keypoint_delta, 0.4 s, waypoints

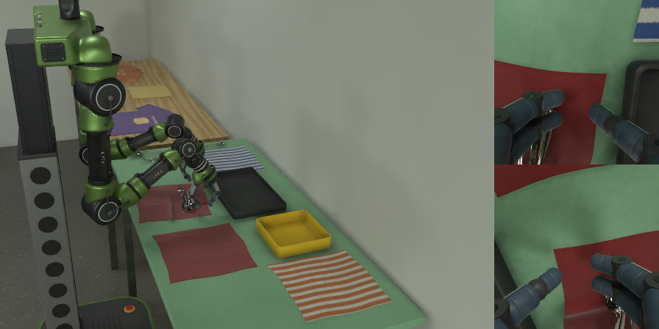R -130 966 1707, -1 100 0, -97 -1 -23, 27, tips 0 -22 146, 12 21 146, -12 21 146. L -188 966 1927, 0 100 0, 96 0 28, 23, tips 0 20 145, 12 -20 146, -12 -20 146. Base. Camera 1014, 1 43 90, 100 -3 0

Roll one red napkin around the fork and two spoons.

R500506500504499502495499500t500500500i500500500m500500500 L500505501504499500495499497t500503501i500498501m500498501 B500500500
